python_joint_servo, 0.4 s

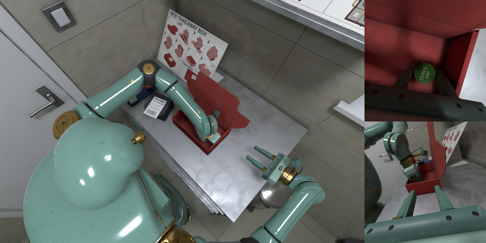R joints 40 37 -10 81 153 -113 143, 510 -229 982, -2 98 -21, 100 2 1, 45. L joints 108 2 -115 94 103 -78 118, 478 -34 882, 26 1 -97, 0 -100 -1, 55. Torso joints 289. Base. Camera 181 -191 1670, 29 35 -89, 72 -70 -4
right.servo_j([0.691, 0.645, -0.168, 1.414, 2.678, -1.971, 2.504])
right.gripper.move(0.045)
left.servo_j([1.884, 0.033, -2.008, 1.643, 1.803, -1.362, 2.053])
left.gripper.move(0.055)
torso.move(0.289)
base.move(0.000, 0.000, 0.000)

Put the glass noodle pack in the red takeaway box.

right.servo_j([0.691, 0.643, -0.168, 1.414, 2.676, -1.970, 2.503])
left.servo_j([2.039, 0.122, -1.947, 1.733, 1.969, -1.440, 2.053])
